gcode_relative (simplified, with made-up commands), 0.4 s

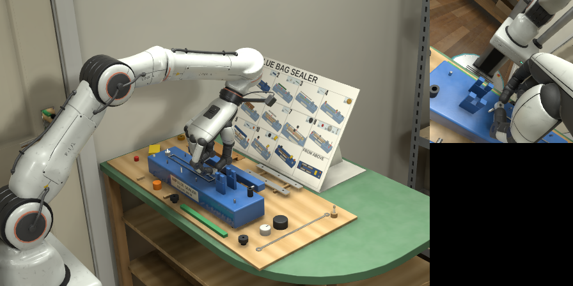R 581 -7 99, -4 1 -100, -100 -1 4, 1, tips 24 50 155, 26 81 156, 9 64 90, -14 61 80, -32 59 73. Base. Camera -321 -1293 960, 52 73 -44, 80 -60 -5

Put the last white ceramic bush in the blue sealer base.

G91 G1 X0.7 Y-2.7 Z-7.9 A0.0 B0.0 C0.0 S0.0
M100 (thumb) 0.5 -2.9 1.0
M100 (index) -1.2 2.3 0.7
M100 (middle) 0.0 -1.0 4.8
M100 (ring) 0.2 -1.3 3.6
M100 (little) 0.4 -0.5 2.3
